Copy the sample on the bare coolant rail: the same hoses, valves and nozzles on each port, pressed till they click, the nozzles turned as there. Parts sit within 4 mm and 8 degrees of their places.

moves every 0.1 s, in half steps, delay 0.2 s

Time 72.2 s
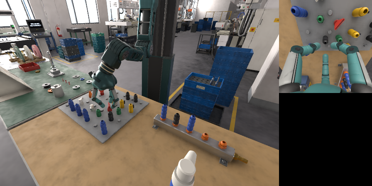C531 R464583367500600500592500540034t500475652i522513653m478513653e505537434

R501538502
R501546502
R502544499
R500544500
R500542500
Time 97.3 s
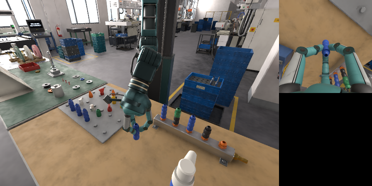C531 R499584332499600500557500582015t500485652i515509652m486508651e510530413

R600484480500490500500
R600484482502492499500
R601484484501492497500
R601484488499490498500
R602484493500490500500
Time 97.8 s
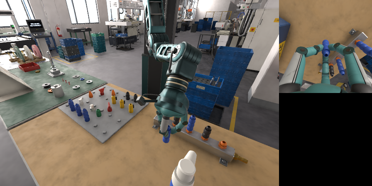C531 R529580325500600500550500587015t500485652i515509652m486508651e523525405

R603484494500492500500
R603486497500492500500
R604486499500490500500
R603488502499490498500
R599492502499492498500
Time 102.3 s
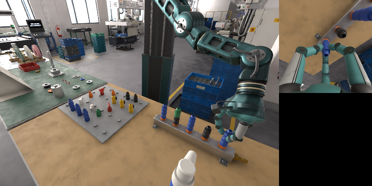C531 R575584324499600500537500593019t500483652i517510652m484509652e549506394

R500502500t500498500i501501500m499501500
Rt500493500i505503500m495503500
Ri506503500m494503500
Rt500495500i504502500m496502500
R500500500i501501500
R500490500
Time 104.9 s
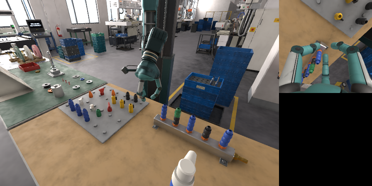C531 R505575371501600500555500583034t500475652i522513652m478512653e513539446

R433534544499506503500
R457536530
R480524514
hold
R500502500500502500500
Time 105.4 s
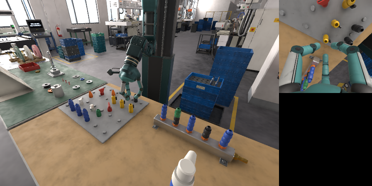C531 R488583383500600500559500580034t500475652i522513652m478512653e514539459

R500500500
R500502500
R500516500
R502534499
R502544499
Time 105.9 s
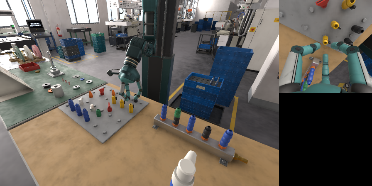C531 R488584383500600500560500580034t500475652i522513652m478512653e515539460

R500544500
R500542500
R500540500
R500532500
R500520500
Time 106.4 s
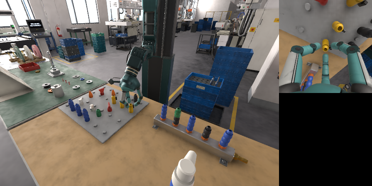C531 R488596383500600500560500580034t500475652i522513652m478512653e515539461

R500510500
hold
hold
Rt500501501i499499501m502499500
Rt500504501i496498501m505497500
Rt500504500i496498500
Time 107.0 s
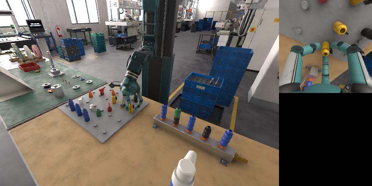C531 R488599383500600500560500580033t500475652i522513652m479512653e515539461

Rt500506500i494497500m505497500
Rt500506500i494497500m505497500
Rt500505500i495497500m505497500
Rt500501499i498499499m502499499
Rt500510495i487493493m512493493
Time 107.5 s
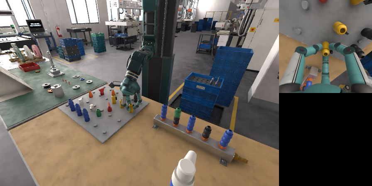C531 R488599383500600500560500580019t500482653i516509654m485509653e515539461

Rt500520489i476486483m524486483
Rt500527484i468481475m532482475
Rt500525485
hold
hold
R504484495
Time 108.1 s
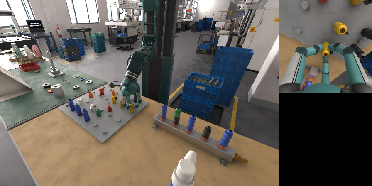C531 R488599383500600500560500580015t500484652i514508652m487508652e515539461

R509468484
R523464455
R539468427
R549468413
R552470413
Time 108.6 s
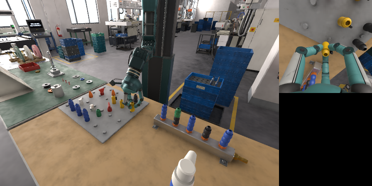C531 R491593377500600499560500580015t500484652i514508652m487508652e514539458

R554470416
R556468423
R561466426
R564466427
R569466431500500500500
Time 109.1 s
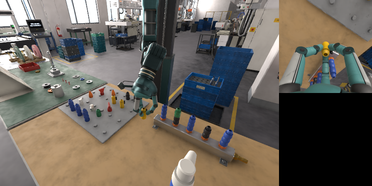C531 R506585354500600500560500580015t500484652i514508652m487508652e513538436

R574466434
R578468444
R582468450
R587466457
R589466463
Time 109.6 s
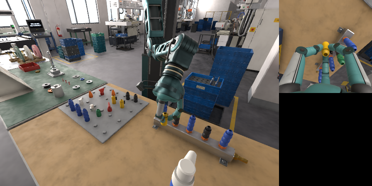C531 R528575336500600500560500580015t500484652i514508652m487508652e522530413

R592468468
R594470474
R596470477
R597472482
R599478485500502500500
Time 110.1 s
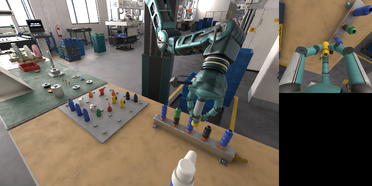C531 R552567328500600500560500580015t500484652i514508652m487508652e536519401

R596486487
R576500491
R550512495
R523512499
hold
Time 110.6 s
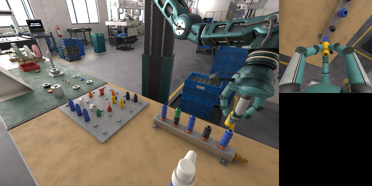C531 R574565325499600500561500579015t500484652i514508652m487508652e549506394

hold
hold
R502514499499500498500
R502528499
R500530500
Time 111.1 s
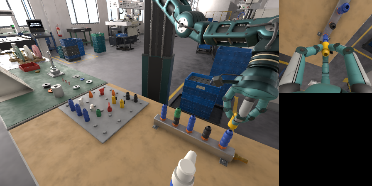C531 R575566325500600500561500579015t500484652i514508652m487508652e550506394

R499522498
R499516498
R500514500
R498516501
R498518501t500525485i470482477
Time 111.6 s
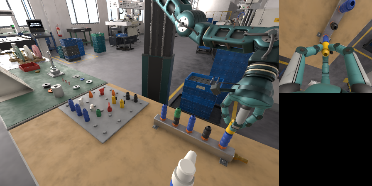C531 R575572324500600500561500579015t500484652i514508652m487508652e550505393

R498522501
R498524501
hold
hold
hold
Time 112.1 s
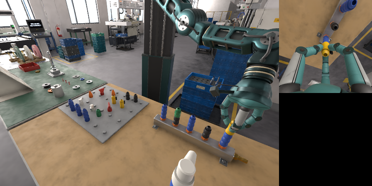C531 R575574324501600499561501579015t500484652i514508651m487508651e550504393

R501502497500500500500
hold
hold
hold
hold
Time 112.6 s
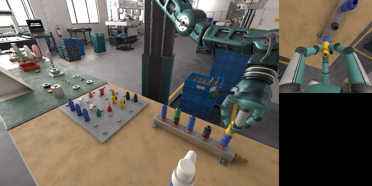C531 R575573324501600499561500579015t500484652i514508651m487508652e550504393

hold
hold
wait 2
R500500500
hold
hold
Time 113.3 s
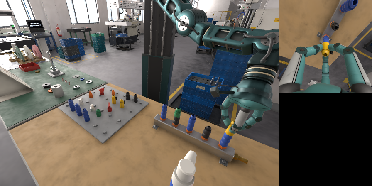C531 R575573324501600499561500579015t500484652i514508651m487508652e550504393

Ri470482479m530482477
Rt500515493i482489490m518489489
Rt500501499i498499499m502499499
Rt500499500i501500500m499500500
Rt500499500m499500500
Rt500499499i501501499m499501499
Rt500498499i502501499m498501499
R500502500t500494500i505503500m494504500
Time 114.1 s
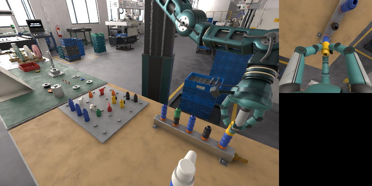C531 R575573324501600499561501579020t500481652i516509652m485509652e550504393

Rt500494501i506503501
Ri504502501
hold
R500488500
R498466501501500502500
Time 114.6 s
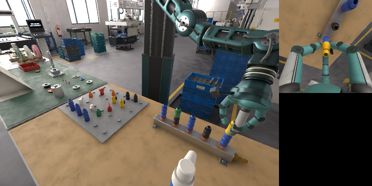C531 R575574324501600499561501579033t500475652i522513652m479512652e550504393

R493442507
R481420515500502500500
R459424528500504500500
R433450547502506499500
R413480560503506501500
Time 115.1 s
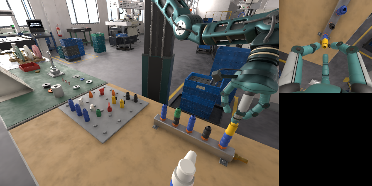C531 R573560326500600498562501579033t500475652i522513652m478512652e548508395

R406500565503508501500
R405514563501508502500
R407524562501508502500
R408528564503508501500
R409528562503508501500
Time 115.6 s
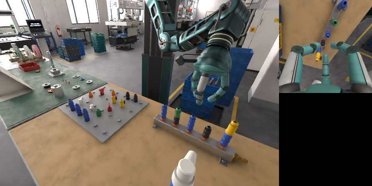C531 R548558343501600498567501574033t500475652i522513652m478512652e532527411

R411526561501508502500
R409526562501508502500
R409528562501508502500
R410528560501506502500
R410526560501506502500
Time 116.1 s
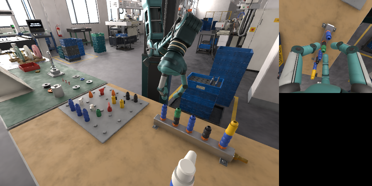C531 R524565360501600499572500569033t500475652i522513652m478512652e519536429

R411526561501508502500
R411526561501508502500
R411526561500508500500
R411526561500508500500
R411526561501508502500
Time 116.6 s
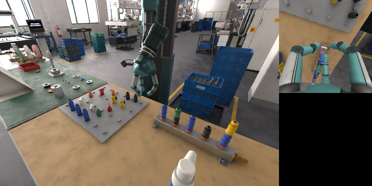C531 R502571375500600500576500565033t500475652i522513652m478512652e513539445

R411526561499508503500
R411526561499508503500
R411526561501508502500
R410528560501508502500
R418524554499506503500
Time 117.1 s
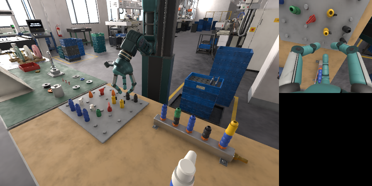C531 R476579393501600500581499558033t500475652i522513652m478512652e517539461

R437518543499504503500
R459512528501504502500
R480506514
hold
hold
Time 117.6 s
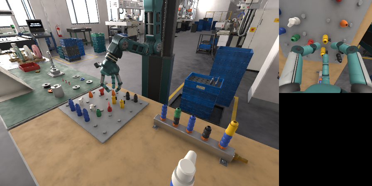C531 R461583403501600500584500555033t500475652i522513652m478512652e520539460

hold
R502520499
R501538497
R500546500
R500544500
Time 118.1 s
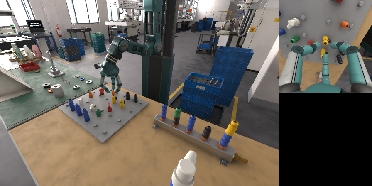C531 R461586403500600500584500555033t500475652i522513652m478512652e520539460

R500542500
R500540500
R500530500
R500520500
R500510500
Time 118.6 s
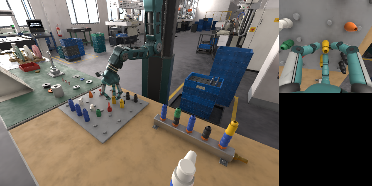C531 R461597402500600500584500555033t500475652i522513652m478512652e521538460

hold
hold
Rt500503500i498499500m502499500
Rt500505500i496498500m504498500
Rt500505500
Rt500505500i496498500m504498500
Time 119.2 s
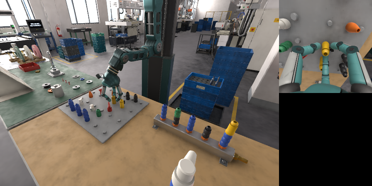C531 R461599402500600500584500555029t500478653i520512652m480512652e521538460

Rt500505500i496498500m504498500
Rt500505500i496498500m504498500
Rt500503500i498499500m504498500
Rt500505498i493496497m506496497
Rt500515492i481489489m518490489
Rt500523486i472484480m527484480
